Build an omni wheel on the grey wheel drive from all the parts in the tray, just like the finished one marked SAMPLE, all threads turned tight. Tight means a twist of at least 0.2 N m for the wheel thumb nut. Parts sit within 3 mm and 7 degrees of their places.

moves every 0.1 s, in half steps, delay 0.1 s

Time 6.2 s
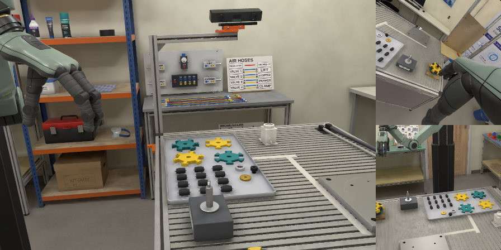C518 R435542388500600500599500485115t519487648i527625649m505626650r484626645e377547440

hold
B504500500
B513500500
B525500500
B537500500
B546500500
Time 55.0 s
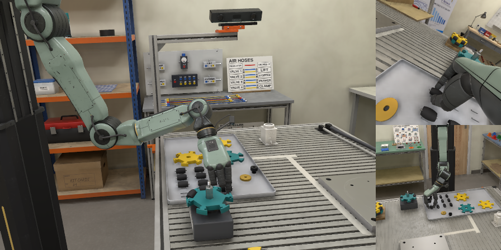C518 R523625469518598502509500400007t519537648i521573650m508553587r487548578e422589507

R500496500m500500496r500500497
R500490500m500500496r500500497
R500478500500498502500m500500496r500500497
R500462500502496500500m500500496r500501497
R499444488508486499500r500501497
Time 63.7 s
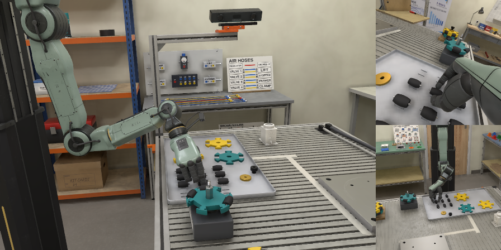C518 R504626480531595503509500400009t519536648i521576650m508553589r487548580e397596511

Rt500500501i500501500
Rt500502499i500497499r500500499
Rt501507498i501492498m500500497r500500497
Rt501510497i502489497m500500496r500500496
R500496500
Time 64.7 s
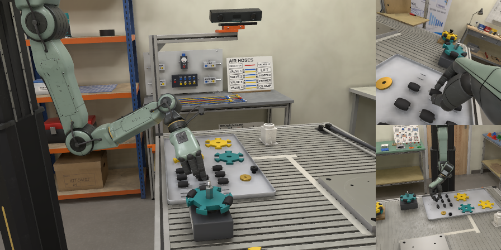C518 R504620480531595503509500400004t519539648i522571649m508553582r487548573e398596511

R504414427516496496500t501507498i500494498m500500497r500501497
R503428411520496496500t501506499i500495499m500500497r500501497
R504440403522496496500t501502500i500498500m500501498
R505448399522496496500t501503500r500501500
R503456395522496496500t501502499m500500501
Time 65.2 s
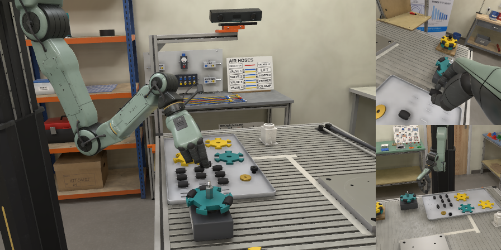C518 R505598459535591522514518403005t520539648i521572650m509554577r487550568e411593502

R504456389523496493500t501504499i501495499m500499502r500500502
R505456381526496495500t501505499i501494499r500500501
R505468375524496495500i500495498
R504484371524498495500t500506499i500494498
R504518389522500498500t501508498i501493498m500501499r500501499
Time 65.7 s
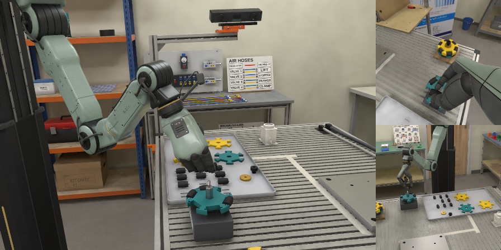C518 R507587427537582545519540411004t520539648i521572650m509553579r487550570e423582477

R504564421518500498500t501509498i501492498m500501498r500501498
R502586458512500499500t501510497i501491497
R501576486506502497500i501490497m500500498
R500548500502502498500t501510497i502489497
R500522504
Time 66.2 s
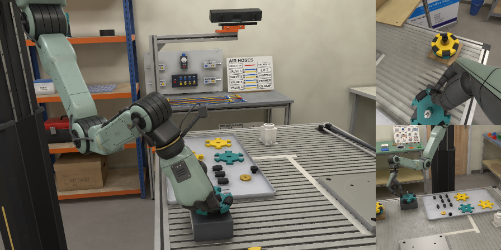C518 R507603412537574557521553418003t520540648i521571650m509554576r487551568e423576465

hold
R500502502t501507499i501493498r500501499
Rt500504499i500496498m500500501r499500500
Ri500496499m500500502r500499501
Rm500500503r500499502
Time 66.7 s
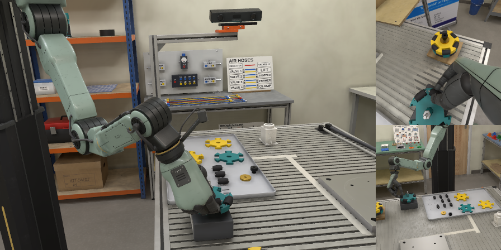C518 R507604412538574556521552417004t520540649i522571650m509554576r486552568e422577466

R498500498500506502500t501505499r500499502
R498500496502512502500
R498502496502510500500
R498504498i501494498r500500501
R496506500
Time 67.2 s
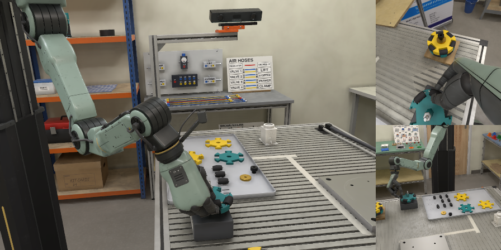C518 R507604411541574554515553417004t520540649i521572650m509554579r486550570e422578466

R496508500500498502500
R500506500499500508500
R504506500497500514500
R506506501496500521500
R508504501497500524500
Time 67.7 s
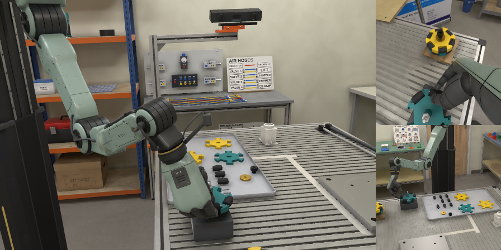C518 R507607411535577553511553416004t520539649i521571650m509554579r486550571e423577466

R504502502498500516500t501507498i501494498
Rt501508498i501492498m500500499r500500499
Rt501507498i501494498r500501498
Rt501505499i501495499r500500499
Rm500500501
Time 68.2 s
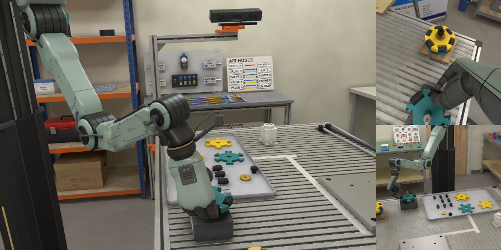C518 R507607411527581552506553415004t520540649i521571650m509554578r486551569e428574465

Rr500500501
R502502502t500503499i500497499
Rt500501500i500499500m500500499r500501500
R500502500t500499500i500501500r500500499
hold
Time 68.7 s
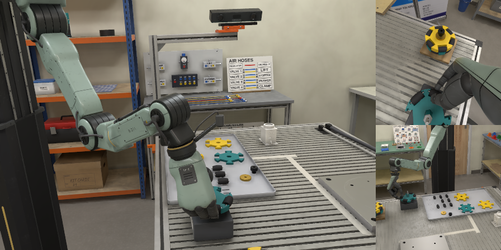C518 R507607411527581552506553415005t520539649i521572650m509554578r486551570e428574465

R500502500t500499500i500501500
Rt500499500i500502500
R500498500t500496500i499504500
R500494500t500492500i499507500m500498504r500499504
R498486498t500494500m499499506r500499506
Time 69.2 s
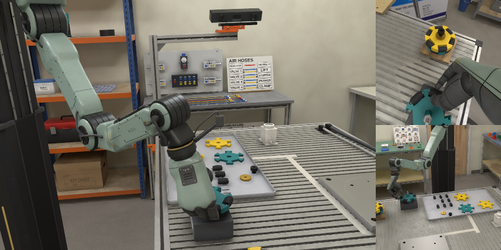C518 R507607411527581552506553415008t520537649i521574650m509554578r486551569e428574465

R495468492498500500500t500497500i499504500m499500506r500499507
R490448499496498500500m500500503r500499506
R480432522490498503500m500500503r500499504
R473436553484498504500r500499503
R471468586482496504500m500500503
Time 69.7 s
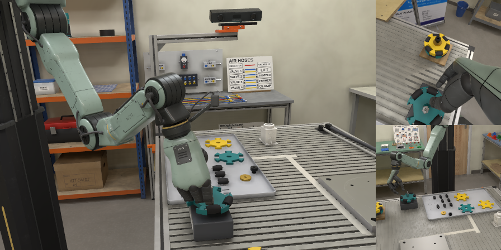C518 R505597412527583549506549413016t520531649i520581650m508552585r486549578e428573465

R471500608480496504500m500500503
R472522620476496505500
R473532626474496505500m500500502
R473536624475496507500
R474536619477496507500
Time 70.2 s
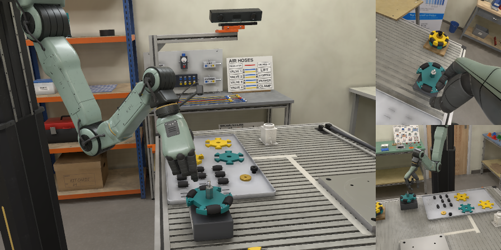C518 R497596440523593529507529404016t520531649i520581650m508552588r486548580e419588488

R476538613478496504500
R477540605478498504500
R478548599480498504500
R480562593484498504500
R484566572488498503500
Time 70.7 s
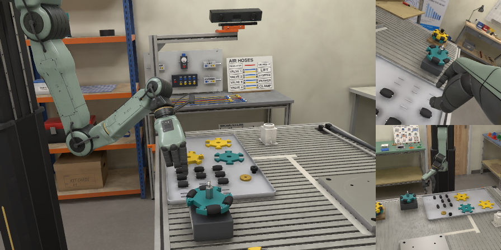C518 R489609472519598506509505400016t520531649i520581650m508552589r486548580e400596508

R492560537494498503500
R497544512498500500500
R500520502
hold
hold
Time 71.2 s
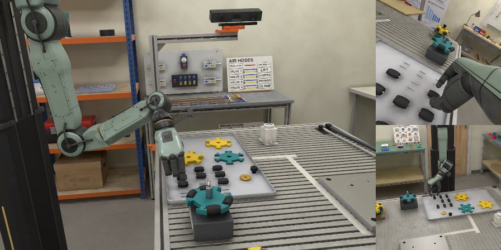C518 R487620479518598501509500400016t520531649i520581650m508552589r486548580e391597511

hold
hold
R500512498
R500522498
R500520500
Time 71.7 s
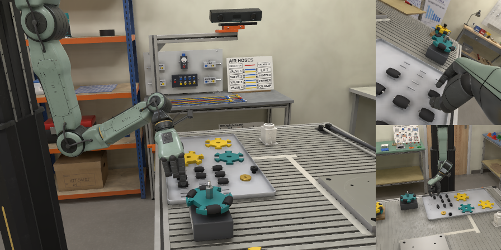C518 R487622479518598501509500400016t520531649i520581650m508552589r486548580e390597511

R500516500500498500500
R500510500
R500506500
R500504500
hold
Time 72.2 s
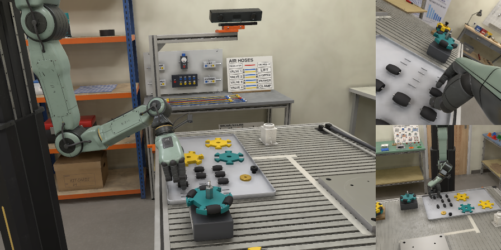C518 R487625479517598502510500400016t520531649i520581650m508552589r486548580e389597511

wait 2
Rt500505500i501495500
Rt500506500i501494500
Rt500506500i501494500
Rt500505500i501494500
Rt499502500i500496500
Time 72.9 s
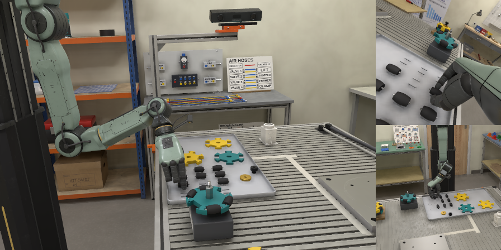C518 R487626479517598502510500400008t520536649i521575651m508552589r486548580e389597511

Rt500504498i500495498
Rt501509497i501491497m500500497r500500497
Rt501512496i502489496m500500496r500500496
R500496500
R500490500t501512497m500500496r500500497
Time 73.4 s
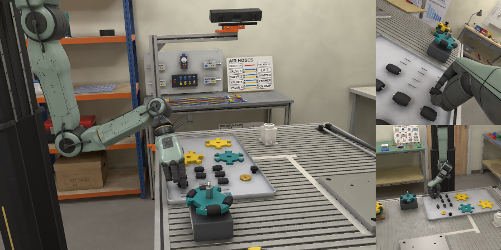C518 R487626479517598502510500400006t520538648i521573650m508552586r486548576e389597511

R500476500m500500496r500500497
R500462500498496500500i501489497m500500496r500500497
R503446490494480503500m500500496r500501497
R505434473490458503500m500500496r500501497
R506436459486444501500
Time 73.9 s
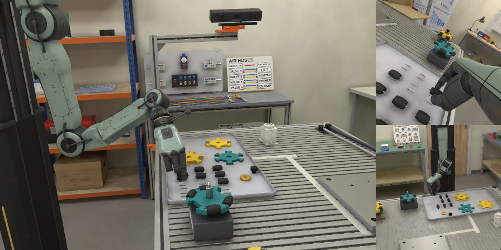C518 R488615477516599501521497402006t519538648i521573650m508552580r486549572e390597511

R505454449484442498500m500501497r500501497
R506468447483442496500
R505478449485444496500
R505486453487446493500t502511497m500501499r500502499
R505488453487448491500
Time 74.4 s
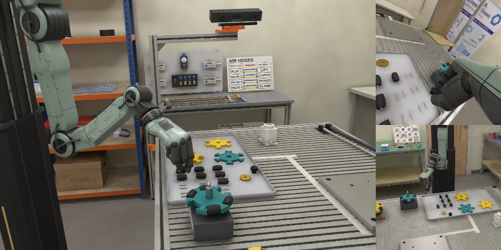C518 R490605463519598497569484429006t519538648i521573650m509553577r486550568e386597510

R503490453487450491500
R503492453489450489500
R503494453491450489500
R503494453493452489500
R503494453493452489500
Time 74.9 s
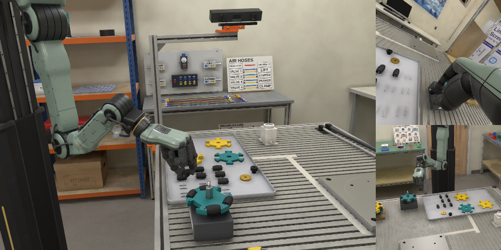C518 R491602451529596498592472472007t520538648i521573650m509554576r486552568e388597506

R503496449495448488500
R504494445497446486500
R506494443497448486500
R506496445499452486500
R504496447501454488500
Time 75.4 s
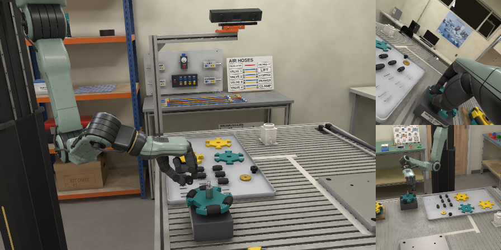C518 R493600437539591510589459520007t520538648i521573650m509554576r486552568e398593488

R505496449501458490500
R505498453501466492500
R506502457501470494500
R506502457501472494500
R506506459501474494500
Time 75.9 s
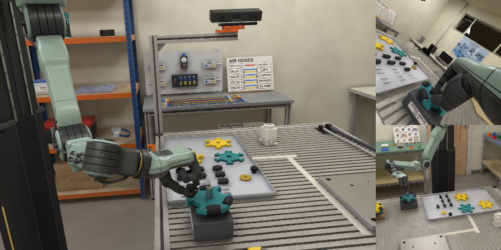C518 R494600425542587525574451547007t520538648i521573650m509554576r486552568e408582465

R504518465502478496500
R503524476500484498500
R503514490
R500504500
hold
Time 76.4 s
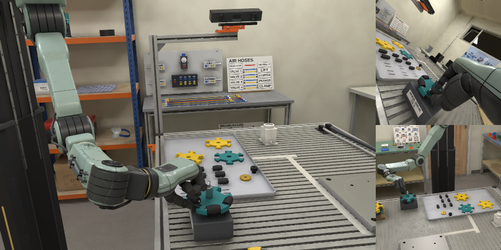C518 R495604417540585534562448558007t520538648i521573650m509554576r486552568e415571452

hold
R500506502
R500510502502500500500
R498510504
R498506504
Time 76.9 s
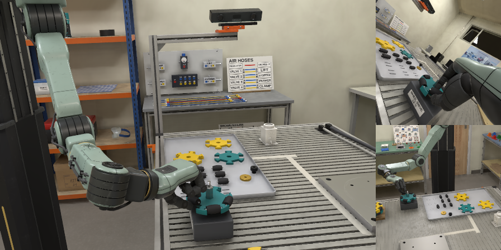C518 R495605418540585534563448558007t520538648i521573650m509554576r486552568e415572452

R500506502507500505500
R502508498513500511500
R503510494517500512500
R505510493518500514500
R504504496511500511500
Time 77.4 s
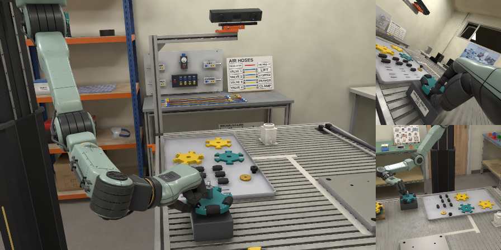C518 R495607418535584541566447553007t520538648i521573650m509554576r486552568e417568449

R500500500
hold
hold
hold
Rt501507498i501493498
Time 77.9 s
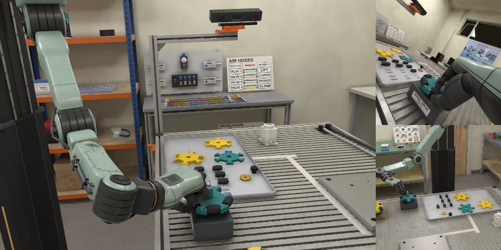C518 R495608418531584545568447551007t520538648i521573650m509554576r486552568e418565446

R500502500t500502500i500498500
Rt500499500i500501500
hold
Rt500499500i500501500
R500498500i500501500
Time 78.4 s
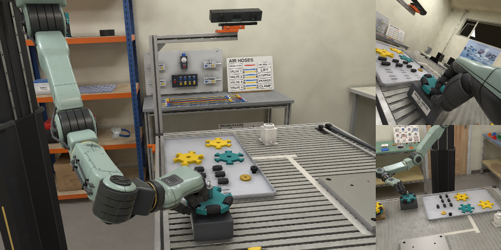C518 R495608418531584545568447551010t520536649i521575650m509554576r486552568e418565446

R500496500t500496500i499504500
R498490500t500495500i499506500m500498504r500498504
R498474498t500496500m500499504r500499506
R498462502498498498500t500499500m499499509r500499506
R512458535494490497500m499501506r500499506
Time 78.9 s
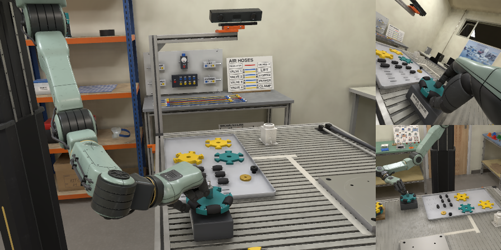C518 R495604418531584545568447551017t519531649i520581651m509553580r486550572e418566447

R530462573490482497500m500500504r500498505
R543476600485472496500m500500503r500498505
R548494612481466494500m500500503
R548504616477462494500
R548506616473458491500m500500503
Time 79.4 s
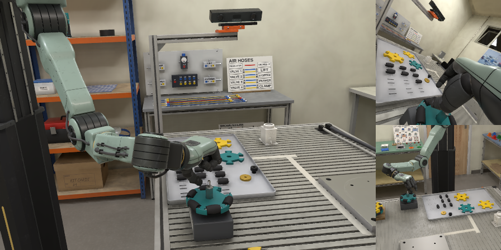C518 R504598441525589539551454573017t519531649i520582651m508553587r486548580e423571458

R549510618467456489500
R549514618463456488500
R544524616460456486500
R540540608460458484500
R531562583466464485500
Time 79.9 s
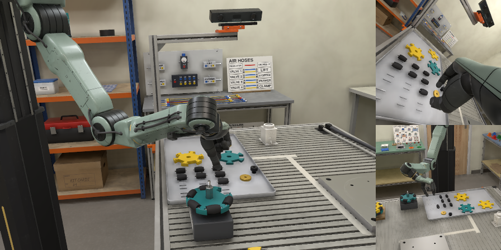C518 R516602469523596518515478596016t519531649i520582651m508552589r486548580e435575475

R520576556474472487500
R509568529485482490500
R501550508493490493500
R498526498
hold
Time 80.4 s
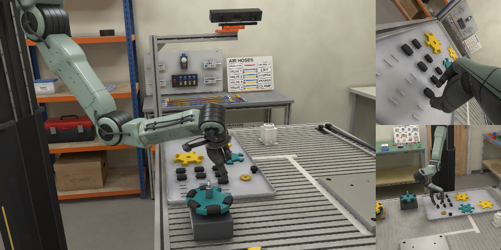C518 R521620482531595503490500600016t519532649i520582651m508552589r486548580e435578486

hold
R500500500498500500500
hold
hold
R500510500
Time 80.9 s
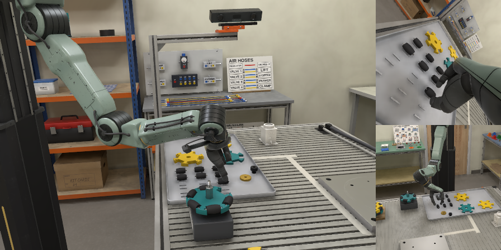C518 R521620482531595503490500600016t519532649i520582651m508552589r486548580e435579486

R500520500
R498522500
R500516500
R500510500
R500506500
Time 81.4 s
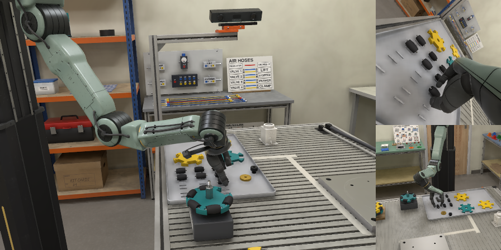C518 R521625482531595503490500600016t519532649i520582651m508552589r486548580e434579487

hold
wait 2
Rt500504500i501494500
Rt500505500i501493500
Rt500505500i501493500
Rt500505500i501493500
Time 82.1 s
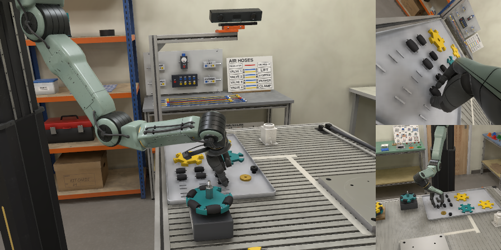C518 R521625482531595503490500600013t519533649i521579651m508552589r486548580e434579487

Rt500504500i500498500
Rt500501500i500496499
Rt501505498i501492497m500500499r500500498
Rt501510497i502488496m500500496r500500496
R500498500t501512496i502487496
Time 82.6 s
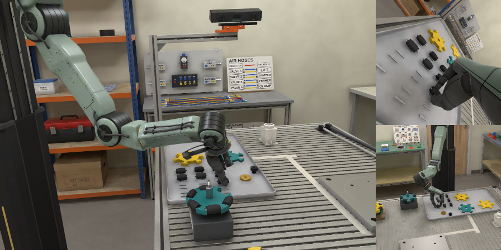C518 R521625482531595503490500600007t519537649i521574651m508552589r486548580e434579487

R500490500m500500496r500500496
R500476500i502489497m500500496r500500497
R500458500498504500500m500500496r500500497
R499438488492516503500m500500496r500501497
R499420468483530508500
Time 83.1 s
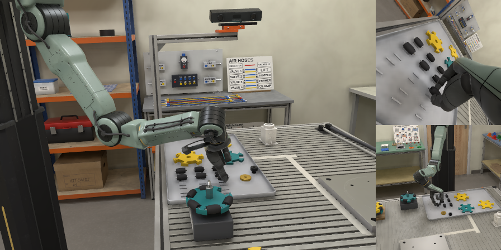C518 R521622482531595502491501600006t520537648i521572650m508553583r486548574e434579487

R498422442473546513500t501511497m500500496r500501497
R497440418468560519500
R498460402469566525500m500500497r500501497
R501474393469568529500m500501498
R502484387473566529500
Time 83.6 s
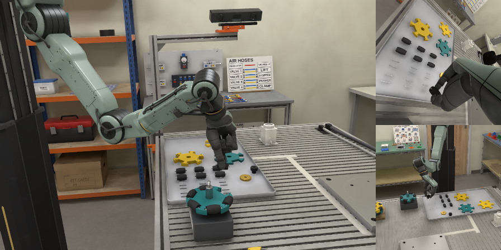C518 R519602463509594468535527590006t519537648i522573650m508553578r486550569e438576485

R500492387479558526500m500501499r500502499
R498504408484544522500
R498522442489526513500
R499526474495510507500
R499514492496502502500
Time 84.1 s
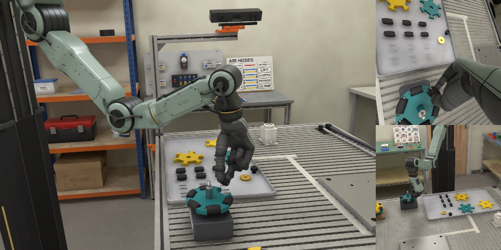C518 R518602436470586458562551560007t519537648i522573650m508554576r486552567e448565477

hold
hold
R500506500498500498500
R502512500498502496500
R504512500
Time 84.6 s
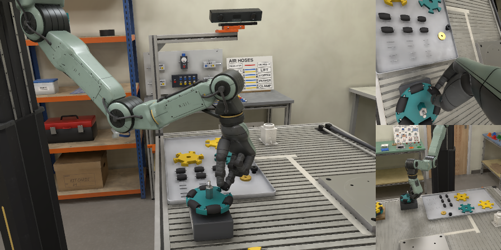C518 R518604435469584456563553558007t519537648i522573650m508554576r486552567e448565477

R504508498498500498500
R500508500493500495500
R496510504487500491500
R494508505483500488500
R497508506480500486500
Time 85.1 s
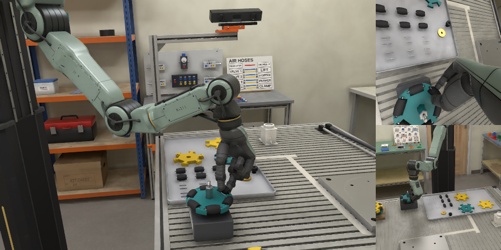C518 R518607435473583452565553554007t519537648i522573650m508554576r486552567e445569479

R498506504487500491500
hold
R500502500t502511497
hold
hold
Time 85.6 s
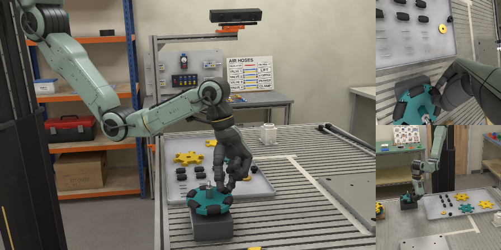C518 R518608435478580444569553549007t520537648i522573650m508554576r486552567e440574484

hold
R498498500
hold
hold
hold
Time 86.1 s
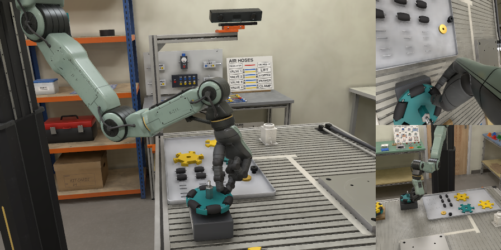C518 R518608436478580444569553549007t520537648i522572650m508554576r486552567e440574483

Rt501506499i500494499
R500502500t501500500i500499500
Rt500499500i500501500
hold
Rt500499500i500501500
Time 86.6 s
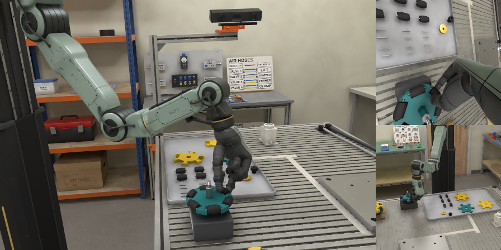C518 R518608436478580444569553549009t520536649i521574651m508554576r486552567e440574484

R500498502
R500494502t500495500i500505500m500500501r500500501
R500490502t500492500i499510499m500501504r500498505
R503478510t499489500i498512499m500499508r500499506
R507468523502504498500t499489500i498512499m500500507r500499506
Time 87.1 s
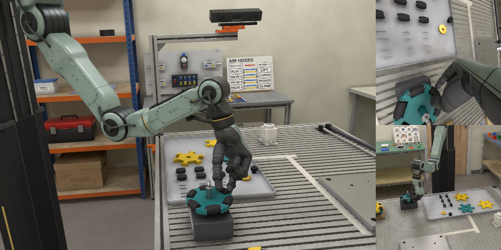C518 R518607436478580444569553549016t520531649i521579651m508554577r486551569e440574484

R512472553506514497500t500488500i499511500m500500507r500499506
R517482583510524497500t500488500i499510500m500499506r500498505
R521492600515534494500t500488500i500510500r500498504
R522500608519542490500t500489500i500511500
R520508609521546488500t500489500i500511500
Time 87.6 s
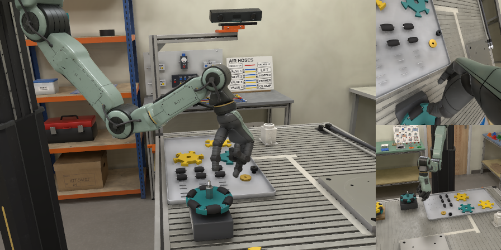C518 R521601453472585455579547540042t519514649i519597650m508553589r486549578e443574489

R517510607523550486500t500489500i500511500r500500501
R516510609522552482500t500489500i500511500
R516510609520554478500t500489500i500511500
R514510609520554476500t500489499i500510499
R514512611518552476500t500491498i500509498
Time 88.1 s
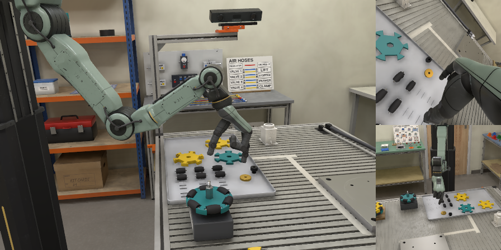C518 R526604482471594483595530509066t519498649i519614650m508552589r486548580e438580501

R512514611516550476500t500495499
R512516611513548474500
R512520613509544475500
R512528611508540477500
R510544597506532479500
